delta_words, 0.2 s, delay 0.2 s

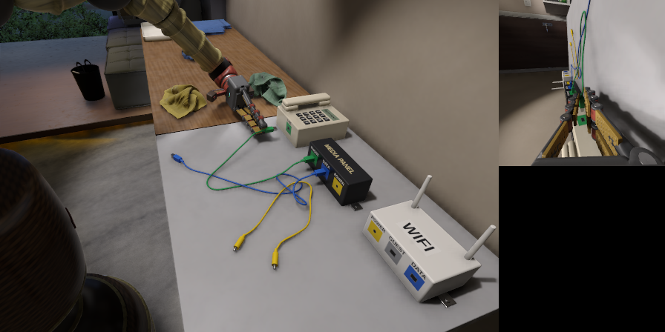R 36 417 697, 46 26 -85, -13 96 23, 10. Camera 1175, 1 63 78, 100 -1 0

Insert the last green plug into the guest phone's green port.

R right 15 down 8 away 4 tipnear 4 tipright 5 close 5
